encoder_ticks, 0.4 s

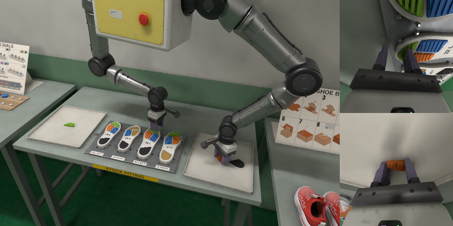R joints 18 60 -108 102 5 -40 -51, 84 -353 20, 0 1 -100, 56 83 0, 39. L joints 9 17 -91 97 10 -80 -3, 104 -2 46, -2 0 -100, -100 3 2, 40. Torso joints 629. Base. Camera -726 -483 767, 74 37 -55, 47 -88 5
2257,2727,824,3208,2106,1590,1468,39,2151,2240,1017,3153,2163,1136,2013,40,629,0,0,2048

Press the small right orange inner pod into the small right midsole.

2266,2764,826,3289,2108,1545,1464,29,2146,2260,1016,3200,2143,1106,2027,40,628,0,0,2048
